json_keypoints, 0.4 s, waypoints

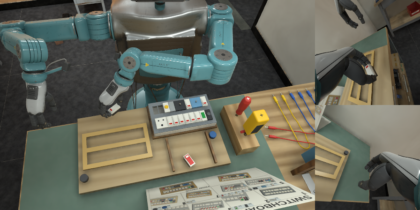R 456 -400 193, 0 0 -100, 97 -26 0, 44, tips 15 17 124, 21 76 126, 5 76 125. L 399 -203 122, 0 0 -100, -63 78 0, 39, tips 15 -20 124, 21 -74 125, 5 -74 126. Camera 842 -78 854, -51 5 -86, 9 100 0
{"right": {"points": [456.2, -400.5, 313.4, 425.4, -391.8, 193.5, 487.2, -408.1, 193.4], "thumb": [15.1, 17.5, 124.4], "index": [21.1, 76.4, 125.5], "middle": [4.6, 76.3, 125.2]}, "left": {"points": [398.3, -203.1, 241.7, 380.1, -179.8, 121.7, 417.2, -225.8, 121.7], "thumb": [15.3, -19.8, 124.3], "index": [21.3, -73.6, 125.2], "middle": [4.5, -74.1, 125.5]}}

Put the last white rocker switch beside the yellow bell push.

{"right": {"points": [456.4, -399.9, 313.5, 425.3, -391.3, 193.5, 487.4, -407.7, 193.5], "thumb": [15.2, 17.2, 124.4], "index": [21.5, 75.7, 125.4], "middle": [4.6, 76.4, 125.2]}, "left": {"points": [394.2, -95.3, 249.6, 372.4, -88.5, 129.7, 415.3, -101.5, 129.5], "thumb": [15.2, -30.5, 122.4], "index": [21.2, -66.1, 124.2], "middle": [4.3, -68.6, 124.5]}}
